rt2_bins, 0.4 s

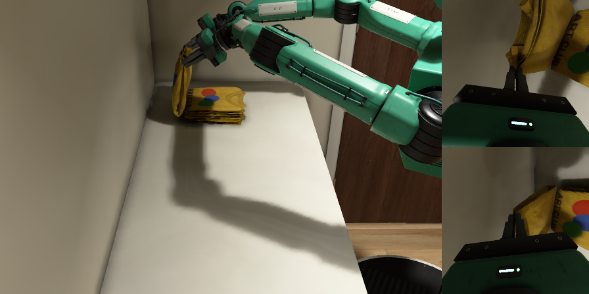R 932 -107 226, 66 50 -56, -48 -29 -83, 4. L 858 21 229, 76 34 -56, -48 -29 -83, 5. Base. Camera 13 1252 862, 42 -72 -54, -87 -50 -1

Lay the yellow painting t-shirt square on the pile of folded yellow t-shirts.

0 110 117 121 127 129 128 245 110 117 122 127 129 128 245 128 128 128
